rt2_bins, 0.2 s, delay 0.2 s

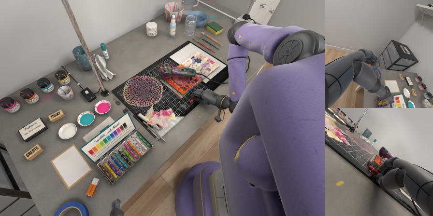R 214 -415 4, 30 -31 -90, 64 -64 43, 7, tips 22 54 94, 26 77 107, 7 77 107. L 514 95 328, 59 -67 -45, -62 -73 28, 83, tips 17 11 104, 26 -92 107, 7 -92 107. Camera 405 68 713, -1 -53 -85, -100 -1 2

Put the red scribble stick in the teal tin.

0 128 128 128 128 128 128 241 128 128 128 128 126 128 128 126 128 128 128 128 128 128 128 0 128 128 128 128 128 128 128 128 128
